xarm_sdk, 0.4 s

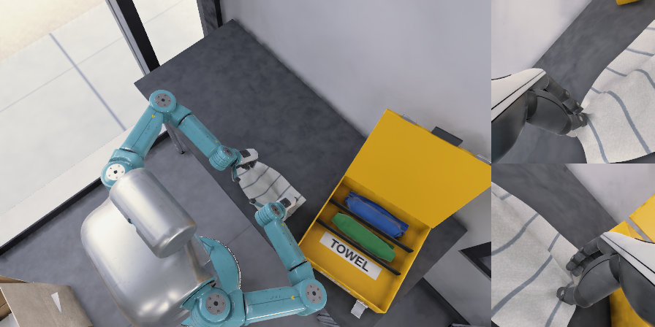R 491 -96 25, 0 0 -100, 100 3 0, 32, tips 15 24 124, 21 70 126, 4 70 125. L 490 121 62, 0 0 -100, -100 3 0, 0, tips 17 -36 125, 21 -51 126, 3 -48 126. Base. Camera 191 -317 1339, 21 33 -92, 78 -62 -4
right.set_servo_cartesian([490.7, -96.0, 25.3, -180.0, -0.1, 91.7])
right.set_gripper_position(279)
right.move_thumb(14.6, 23.5, 124.1)
right.move_index(21.1, 70.1, 125.8)
right.move_middle(4.2, 70.0, 125.4)
left.set_servo_cartesian([490.3, 120.6, 62.1, 179.9, 0.1, -91.6])
left.set_gripper_position(0)
left.move_thumb(16.9, -35.8, 124.7)
left.move_index(20.8, -50.8, 125.8)
left.move_middle(2.8, -47.9, 125.8)
base.move(0.0, 0.0, 0.0)

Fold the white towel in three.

right.set_servo_cartesian([490.8, -96.5, 18.4, -180.1, -0.2, 91.2])
right.set_gripper_position(278)
right.move_thumb(14.4, 22.8, 123.9)
right.move_index(21.0, 70.1, 125.8)
right.move_middle(4.3, 70.1, 125.4)
left.move_thumb(18.7, -66.8, 110.3)
left.move_index(18.8, -28.2, 114.6)
left.move_middle(5.2, -36.9, 119.6)
base.move(0.0, -0.2, 0.0)
